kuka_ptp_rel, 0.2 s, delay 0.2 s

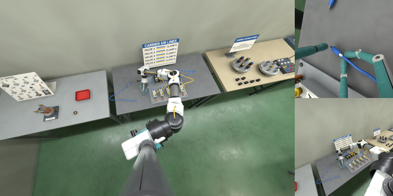R joints 74 40 -101 75 115 -80 62, 492 -227 17, -46 31 -84, 69 -46 -55, 28, tips 0 -47 200, 6 4 199, -6 4 200. Torso joints 501. Base. Head -28 69. Camera 27 -35 1140, 32 -16 -93, -46 -89 0

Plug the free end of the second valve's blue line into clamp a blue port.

PTP_REL {A1 -1.19, A2 -2.43, A3 1.24, A4 -6.25, A5 1.43, A6 -3.57, A7 -2.80}
GRIP(27.9)
